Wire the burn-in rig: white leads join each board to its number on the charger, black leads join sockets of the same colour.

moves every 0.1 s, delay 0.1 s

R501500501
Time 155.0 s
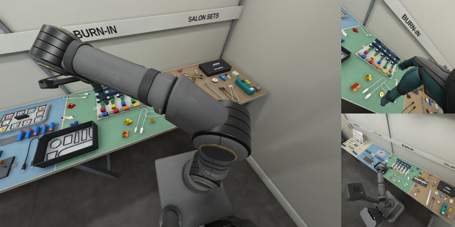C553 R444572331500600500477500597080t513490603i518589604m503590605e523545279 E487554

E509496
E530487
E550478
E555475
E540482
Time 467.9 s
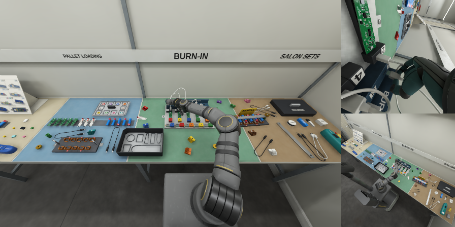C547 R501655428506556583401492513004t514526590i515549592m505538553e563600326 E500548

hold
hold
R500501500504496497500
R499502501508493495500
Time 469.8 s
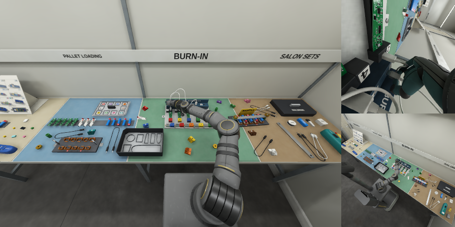C547 R501657429503549587400493507004t514526590i515549592m505538553e566608325 E500548

R501505500500505502500
R501506500500504502500
hold
Rt503513494i503487493
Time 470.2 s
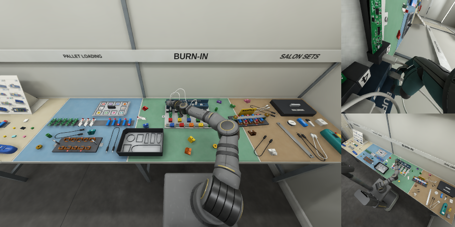C547 R501657429506548587401491512004t513527590i515549592m505538553e566609326 E500548

R500504500499501500500
hold
hold
hold
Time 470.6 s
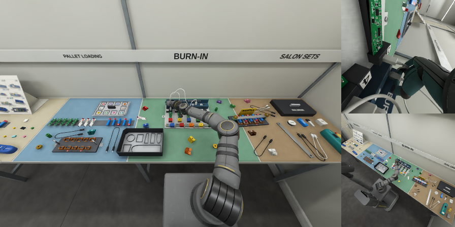C547 R501658429507549587401490514004t513527590i515549592m505538553e566609326 E500548

R500505500500500500500t504516492i504484490
R500507500500501500500t505524485i505477483m500500501
R500508499500502500500t507528479i507474477
R499508499t507528479
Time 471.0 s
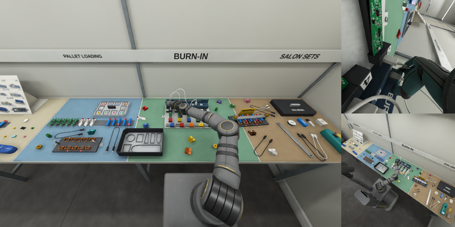C547 R501658429508549587402490515003t512527590i515549592m505538553e566609326 E500548

R500509499500502500500m500500499
R499509499t508528479
R500510500499502500500
R500511500
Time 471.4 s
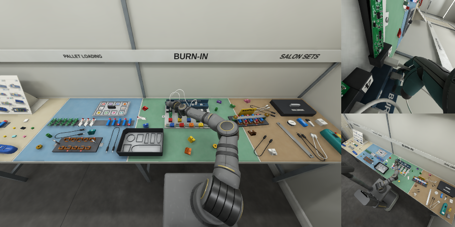C547 R501659429510548587402490517002t510528590i515549592m505538553e566610326 E500548

hold
R500507500500501500500t509528478i507473476
hold
hold
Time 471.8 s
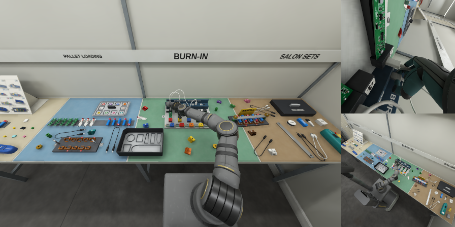C547 R501660429511549587402489519002t510528590i515549591m505538553e565610326 E500548

hold
R500505500t508526482i506475480m500500501
R500502500t506515491i503486491m500499504
R500501500t505499499i500502499m500498507
R500499500t504493500i499509500m500500505
R500498499t504492501i499509500m500500505
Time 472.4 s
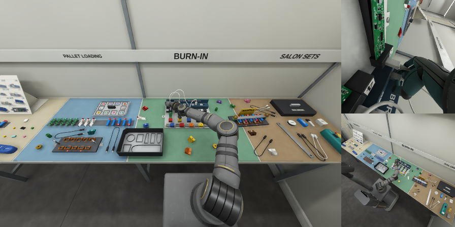C547 R501659429511549587402489519003t511527590i515550591m505536556e565610326 E500548

R500496499t503493501i499508501m500501504
R500489494t501498500i499505500m500500503e504490498
R499481489500499500500e508483495
R498469483498497500500e511470491
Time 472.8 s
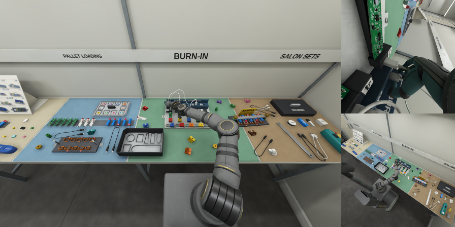C547 R501658428511549586402490519016t515519591i514559591m505537562e566608325 E500548

R498459479497496501500t499501500i500498501e510459488
R499450475494494502500i500497500e505444483
R499446473492494502500
R499444471490495502500i500499500
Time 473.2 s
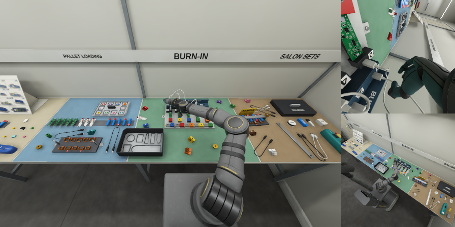C547 R500645421507552585402489515014t514520591i514559592m505536562e569595321 E500548

R498445468489498501500
R499449466489501501500
R500454467489504501500
R500463472491505501500
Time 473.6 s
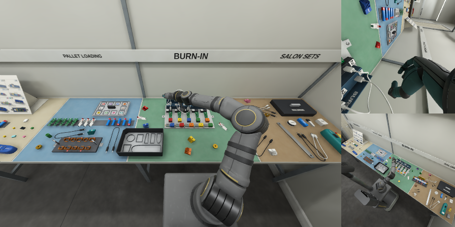C547 R499626410503562578401489512014t514521591i514558592m505536562e564570310 E500548

R500472478493504501500
R500484487496503501500
hold
hold
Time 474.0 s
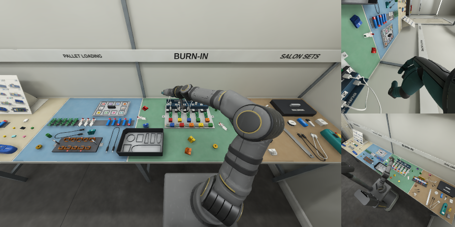C547 R499616401506569572402489518014t514521591i514558592m505536562e556558299 E500548

hold
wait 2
R503500501500501501500
R510500504498503502500
R520501509496507505500
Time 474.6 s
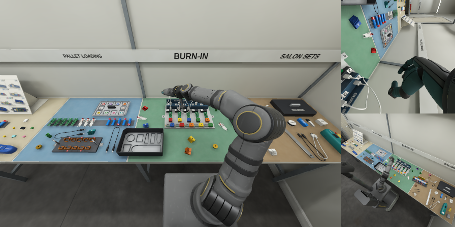C547 R499615401506569572403489520014t514521591i514558592m505536562e556557298 E500548

R531501514493512508500
R543502518491517511500e507503502
R555503520490521513500e510504502
R568504522488525516500e513506502
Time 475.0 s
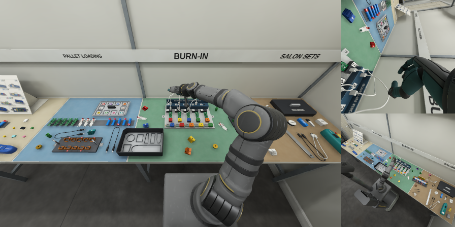C547 R511616405510576564408481536014t514521591i514558592m505536562e557558298 E500548

R580505521487530519500e514506502
R591505519486534522500e515507501
R601506514486538523500e517507500
R610507508487541525500e518508500
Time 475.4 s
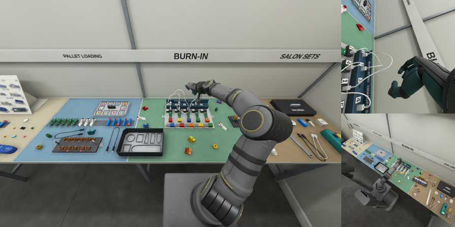C547 R540618412511588547434471569014t514521591i514558592m505536562e562560299 E500548

R617508500488544526500e519509499
R623507492490547527500e520510498
R627507482491550527500e520510496
R629505472494552526500e520510495
